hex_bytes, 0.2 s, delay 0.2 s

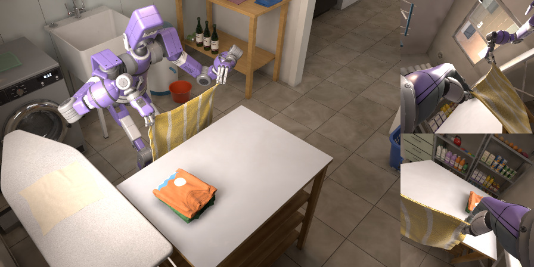R -268 1078 1287, 8 99 8, 68 0 -73, 0, tips 15 41 126, 21 54 127, 5 51 125, -13 47 122. L 64 1079 1600, -27 71 -65, 27 71 65, 0, tips 16 -45 124, 22 -53 126, 5 -43 122, -13 -47 122. Base. Camera 2102, -2 67 74, 100 3 0

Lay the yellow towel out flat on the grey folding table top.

8008008007F97F6800FFF800800800800800800800800800800800800800800800800800800FFC8008008008008008008008008008008008009878E1800
